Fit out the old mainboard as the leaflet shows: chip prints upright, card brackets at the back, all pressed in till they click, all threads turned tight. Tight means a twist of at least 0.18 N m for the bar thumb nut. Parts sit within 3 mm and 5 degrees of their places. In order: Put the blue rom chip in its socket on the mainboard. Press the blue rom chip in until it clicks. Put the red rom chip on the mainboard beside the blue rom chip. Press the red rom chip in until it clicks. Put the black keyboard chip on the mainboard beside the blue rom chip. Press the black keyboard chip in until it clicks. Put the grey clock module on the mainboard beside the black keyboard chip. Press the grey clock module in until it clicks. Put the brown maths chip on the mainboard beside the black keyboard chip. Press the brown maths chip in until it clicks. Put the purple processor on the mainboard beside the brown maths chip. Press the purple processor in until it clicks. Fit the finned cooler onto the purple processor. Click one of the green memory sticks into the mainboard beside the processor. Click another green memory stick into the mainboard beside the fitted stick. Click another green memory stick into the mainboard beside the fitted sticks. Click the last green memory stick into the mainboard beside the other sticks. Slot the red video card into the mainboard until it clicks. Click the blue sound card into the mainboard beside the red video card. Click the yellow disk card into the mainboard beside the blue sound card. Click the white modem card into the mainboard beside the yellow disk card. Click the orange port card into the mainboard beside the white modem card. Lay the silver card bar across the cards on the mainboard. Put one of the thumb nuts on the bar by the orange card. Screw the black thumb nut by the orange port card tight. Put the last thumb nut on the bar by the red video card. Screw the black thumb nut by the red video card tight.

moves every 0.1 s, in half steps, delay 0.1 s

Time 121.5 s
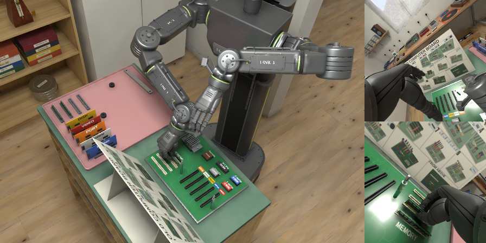C551 R501787442510599506422511438004t512530604i520546605m505546606r492535551l482534545e476712513 L524718433500600500561500579081t513510603i518411604m503410605r489410602l476412586e614667444

R495498504
hold
hold
hold
R501502504498502510500
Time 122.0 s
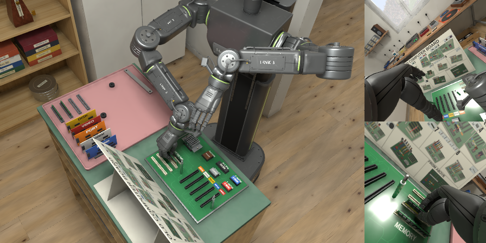C551 R501787442510599506422511438004t512530604i520546605m505546606r492535551l482534545e475712513 L524718433500600500561500579081t513510603i518411604m503410605r489410602l476412586e614667444

R501504504496502517500
R504506505496502517500
R503508503
R503510503
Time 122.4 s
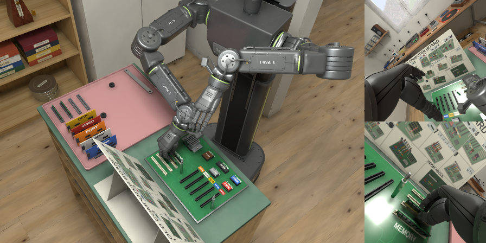C551 R501788442502600504421505439004t512530604i520546605m505546606r492535551l482534545e477712512 L524718433500600500561500579081t513510603i518411604m503410605r489410602l476412586e614667444

R500510503
R500508503
R500508503
hold
